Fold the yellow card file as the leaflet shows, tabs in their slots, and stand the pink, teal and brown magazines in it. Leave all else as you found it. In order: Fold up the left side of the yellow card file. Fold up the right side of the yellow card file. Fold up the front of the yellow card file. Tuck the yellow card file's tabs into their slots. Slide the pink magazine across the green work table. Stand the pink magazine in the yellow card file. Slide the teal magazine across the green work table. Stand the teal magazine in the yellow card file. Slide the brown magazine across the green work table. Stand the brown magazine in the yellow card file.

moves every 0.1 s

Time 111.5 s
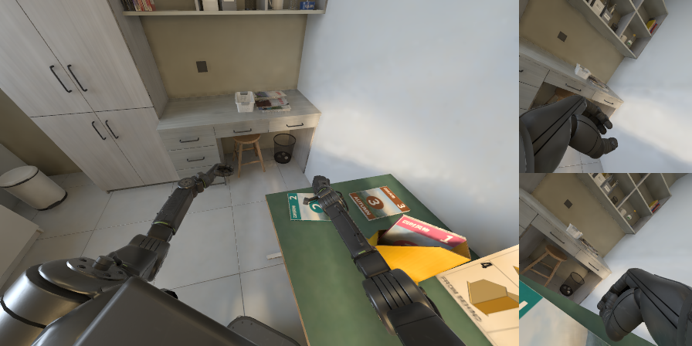C545 R567647378504587549508451587000t518537568i515541604m505536562r491533556l481532550e572605264 L472635391596522515514507401014t513474604i518448605m503448605r490447602l477445591e431614288 E522544

R503496499
R501512497
R500524497
R499526495e488498506
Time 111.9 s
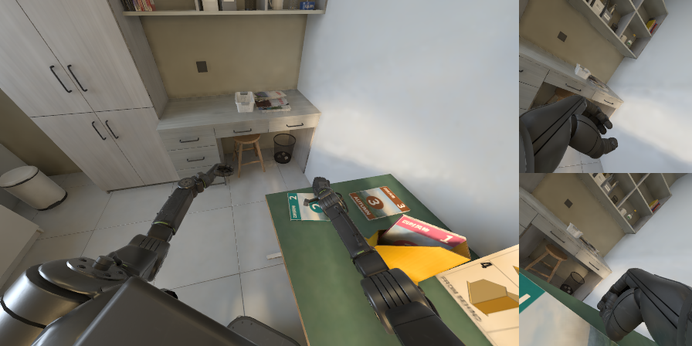C545 R567651378504587549508451587000t518537568i515541604m505536562r491533556l481532550e571605264 L472635391596522515514507401014t513474604i518448605m503448605r490447602l477445591e431614288 E522544

R502519486e503506493
R504509473500501500500e518516476
R507503460
R508500452499501500500i499502501
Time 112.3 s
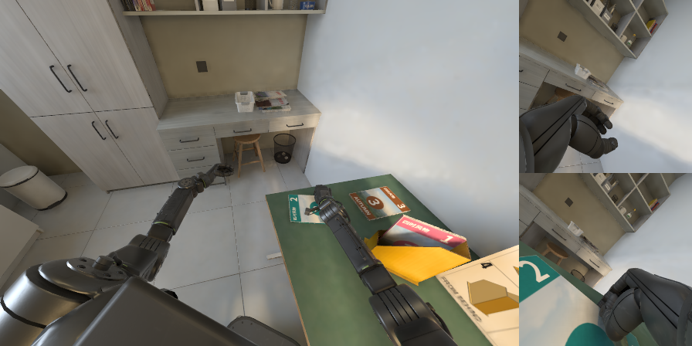C545 R569655369505587548509451587000t518537568i514542605m505536562r491533556l481532550e575609258 L472635391596522515514507401014t513474604i518448605m503448605r490447602l477445591e431614288 E522544

R508500447498501500500i499502501
R507500446497501500500i500501500
R505500446496501501500i500497499
R503500446496501501500
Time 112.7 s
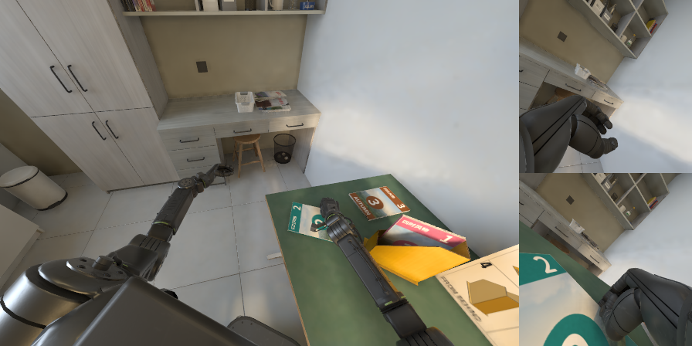C545 R571655352505589545510454588000t518537568i514543605m505536562r491533556l481532550e584616241 L472635391596522515514507401014t513474604i518448605m503448605r490447602l477445591e431614289 E522544

R500499446495501501500i501496499
R498499446495500500500
R496499447495498500500i501496499
R494500448496497501500i500496499
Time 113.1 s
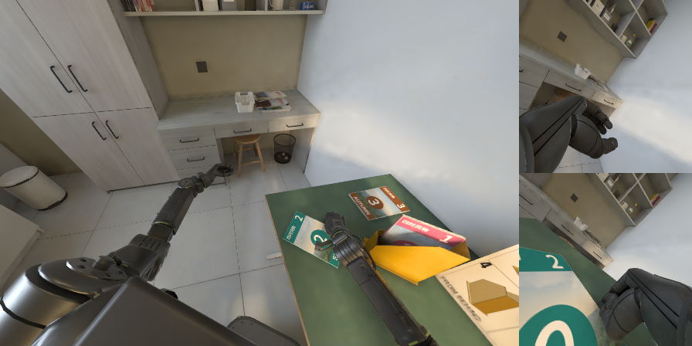C545 R570655334505591541510459591000t518537568i515540605m505536562r491533556l481532550e590618226 L472635391596522515514507401014t513474604i518448605m503448605r490447602l477445591e431614289 E522544

R492500453496495501500
R492500460496494501500
R494500474
hold
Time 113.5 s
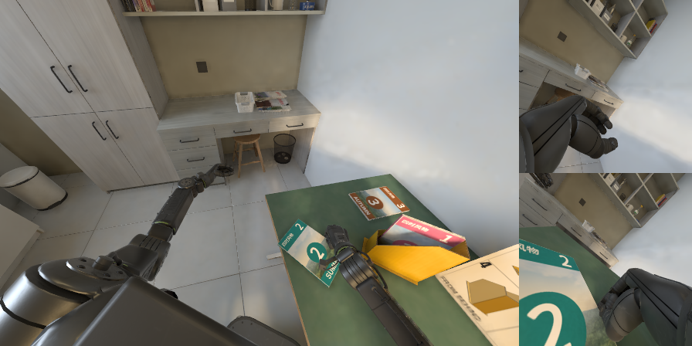C545 R567655322502593538506462592000t518537568i515539604m505536562r491533556l481532550e595617215 L472635391596522515514507401014t513474604i518448605m503448605r490447602l477445591e431614289 E522544

Ri500499500
R500500498500499500500i500501500
hold
hold
hold
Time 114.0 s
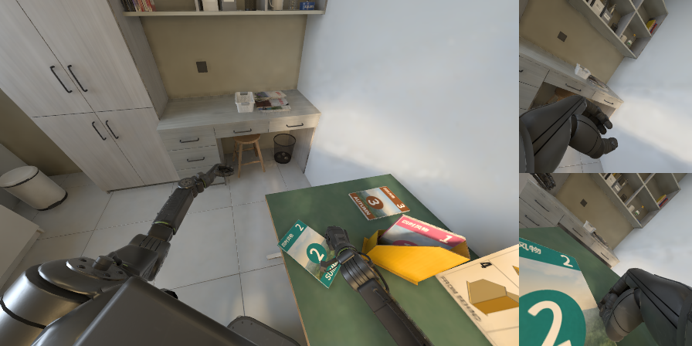C545 R567655321502593537505463593000t518537568i515538604m505536562r491533556l481532550e596616214 L472635391596522515514507401014t513474604i518448605m503448605r490447602l477445591e431614289 E522544

R494499487502497500500
R488499475505493501500
R481500466506490501500
R479500464507490501500
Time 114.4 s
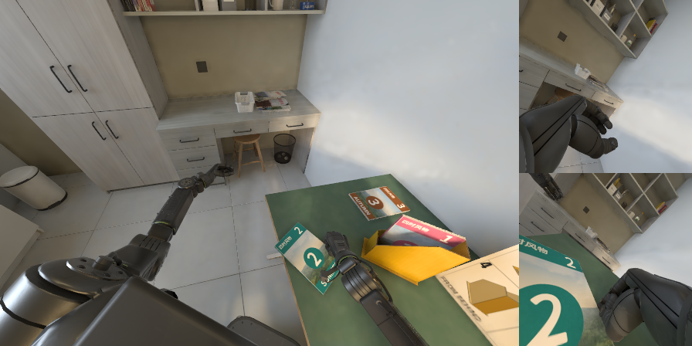C545 R565655317500592540501460592000t518537568i515538604m505536562r491533556l481532550e596616208 L472635391596522515514507401014t513474604i518448605m503448605r490447602l477445591e431614289 E522544

R479501467506490500500
R481500472505491500500
R487500482
R493500491502497500500i499502501
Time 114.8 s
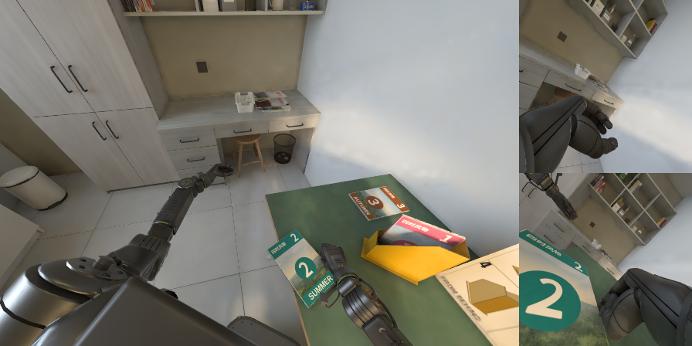C545 R557655306495589546490454588000t518537568i515538604m505536562r491533556l481532550e595615199 L472635391596522515514507401014t513474604i518448605m503448605r490447602l477445591e431614289 E522544

hold
hold
Ri499502501
hold
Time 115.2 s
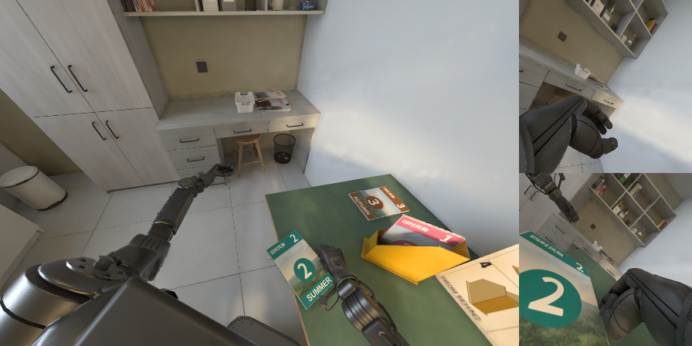C545 R556655305494588547489453588000t518537568i514540605m505536562r491533556l481532550e595616198 L472635391596522515514507401014t513474604i518448605m503448605r490447602l477445591e431614289 E522544

hold
hold
Ri500499500
R500500500
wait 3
R504490499 L501504487493499498500t500503500i500497500m500496500r500497500l500497500
